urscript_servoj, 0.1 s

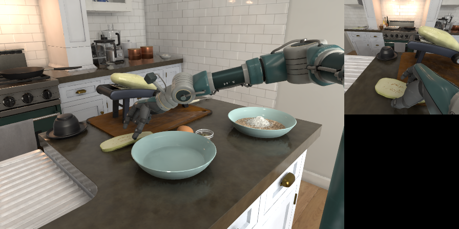R joints 88 50 -103 86 -115 25 -103, 700 -151 47, 19 56 -81, 97 -22 7, 41, tips 15 6 126, 16 82 126, 6 43 73, -10 40 65, -21 39 59. Torso joints 698. Camera 92 257 362, 67 -66 -35, -70 -71 -2
servoj([1.5324, 0.8680, -1.7925, 1.4924, -2.0073, 0.4376, -1.7971])
rq_move(145)
set_thumb([0.015, 0.006, 0.126])
set_index([0.016, 0.082, 0.126])
set_middle([0.006, 0.043, 0.073])
set_ring([-0.010, 0.040, 0.065])
set_little([-0.021, 0.039, 0.059])
set_torso([0.698])

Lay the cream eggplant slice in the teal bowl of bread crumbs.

servoj([1.5139, 0.8576, -1.7982, 1.4750, -2.0050, 0.4234, -1.8117])
rq_move(161)
set_thumb([0.015, 0.016, 0.125])
set_index([0.016, 0.076, 0.126])
set_middle([0.006, 0.043, 0.072])
set_ring([-0.010, 0.040, 0.064])
set_little([-0.021, 0.039, 0.058])
